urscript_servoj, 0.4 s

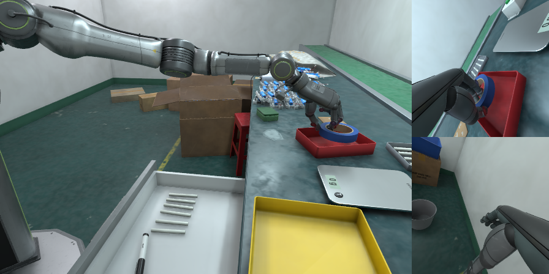R joints 36 15 100 12 -98 12, 729 -265 809, 0 0 -100, 100 0 0, 114, tips 18 -13 147, 25 124 148, 5 125 149, -15 125 145, -33 123 122. L joints 21 71 38 59 -41 -20, 525 1016 809, -4 36 -93, -90 -42 -13, 11, tips 17 -40 148, 28 -70 149, 7 -69 149, -12 -51 67, -26 -50 60. Torso joints 616. Camera 969 246 1143, -75 51 -41, 57 82 -1
servoj([0.6350, 0.2641, 1.7403, 0.2042, -1.7032, 0.2105]) # right
rq_move(0) # right
set_thumb([0.018, -0.013, 0.147]) # right
set_index([0.025, 0.124, 0.148]) # right
set_middle([0.005, 0.125, 0.149]) # right
set_ring([-0.015, 0.125, 0.145]) # right
set_little([-0.033, 0.123, 0.122]) # right
servoj([0.3650, 1.2436, 0.6661, 1.0211, -0.7173, -0.3551]) # left
rq_move(229) # left
set_thumb([0.017, -0.040, 0.148]) # left
set_index([0.028, -0.070, 0.149]) # left
set_middle([0.007, -0.069, 0.149]) # left
set_ring([-0.012, -0.051, 0.067]) # left
set_little([-0.026, -0.050, 0.060]) # left
set_torso([0.616])

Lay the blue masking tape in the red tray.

servoj([0.3726, 1.1993, 0.6093, 1.0233, -0.6542, -0.3993]) # left
rq_move(255) # left
set_thumb([0.019, -0.060, 0.141]) # left
set_index([0.027, -0.062, 0.146]) # left
set_middle([0.006, -0.058, 0.144]) # left
set_ring([-0.012, -0.051, 0.066]) # left
